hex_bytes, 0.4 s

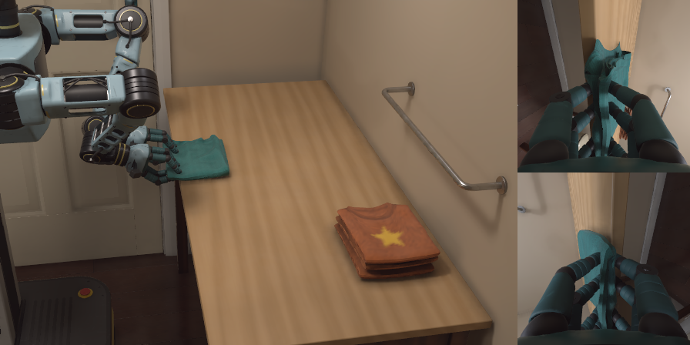R -197 937 1560, 91 37 17, -37 93 -7, 2, tips 19 -7 132, 19 12 132, -19 14 130, -19 -4 131. L -218 938 1666, 91 38 17, 38 -92 7, 3, tips 19 6 132, 19 -13 133, -19 -11 132, -19 10 133. Base. Camera 1732, 2 52 86, 100 -3 0

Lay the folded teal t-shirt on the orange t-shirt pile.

8077C67D47E9800807FFF8008008008008008008008008008008008008058457D880B80C7FAFFF800800800800800800800800800800800800800800800
